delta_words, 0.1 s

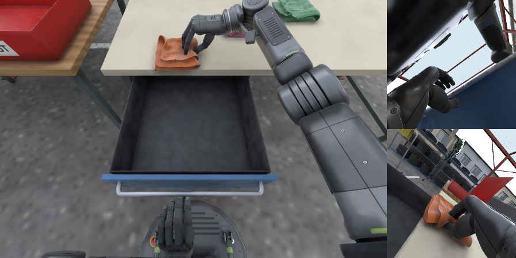R -16 330 479, -54 84 0, -84 -54 -6, 5, tips 15 33 124, 21 54 126, 4 52 127, -13 48 122, -28 49 109. L -21 414 16, 0 -17 98, 0 98 17, 35, tips 15 -22 124, 21 -72 126, 4 -72 125, -13 -73 122, -28 -74 109. Base. Head 0 45. Camera 1152, 0 88 47, 100 0 0

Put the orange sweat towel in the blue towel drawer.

R left 2 up 2 tipright 1 close 5t506543476i498472486m502482491r500498499l500500500 L right 0 open 1t500499500i500500500m500500500r500499500l500500500 B500500500
